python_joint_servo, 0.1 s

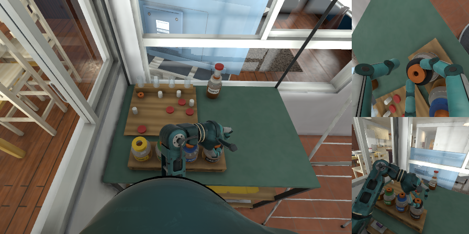R joints 8 1 135 -63 -90 -140, 368 -212 177, 12 -52 -85, -19 83 -53, 44, tips 0 -31 152, 26 15 152, -26 15 152. Torso joints 657. Base. Head -8 55. Camera 101 -10 761, 57 -8 -82, -14 -99 0
arm.servo_j([0.138, 0.026, 2.352, -1.099, -1.562, -2.438])
arm.gripper.move(0.044)
arm.move_thumb(0.000, -0.031, 0.152)
arm.move_index(0.026, 0.015, 0.152)
arm.move_middle(-0.026, 0.015, 0.152)
torso.move(0.657)
base.move(0.000, 0.000, 0.000)
head.move(-0.140, 0.961)

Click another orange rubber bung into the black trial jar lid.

arm.servo_j([0.138, 0.027, 2.352, -1.098, -1.564, -2.440])
arm.gripper.move(0.049)
arm.move_thumb(0.000, -0.032, 0.152)
arm.move_index(0.029, 0.016, 0.153)
arm.move_middle(-0.029, 0.017, 0.153)
head.move(-0.137, 0.961)
